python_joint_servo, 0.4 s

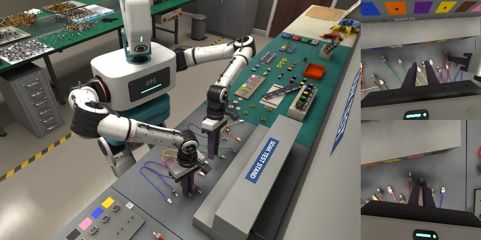R joints 113 19 -125 94 109 -62 70, 483 -92 14, 5 0 -100, -9 -100 0, 11. L joints 114 33 -111 112 95 -64 92, 455 74 81, 22 -16 -96, 22 -95 21, 27. Torso joints 270. Base. Camera 851 -470 820, -57 51 -65, 66 75 2
right.servo_j([1.970, 0.328, -2.177, 1.641, 1.900, -1.087, 1.224])
right.gripper.move(0.011)
left.servo_j([1.983, 0.568, -1.929, 1.960, 1.666, -1.116, 1.600])
left.gripper.move(0.027)
torso.move(0.270)
base.move(0.000, 0.000, 0.000)

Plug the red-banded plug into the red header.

right.servo_j([2.024, 0.409, -2.129, 1.702, 1.925, -1.112, 1.181])
right.gripper.move(0.000)
left.servo_j([1.983, 0.566, -1.929, 1.959, 1.667, -1.117, 1.600])
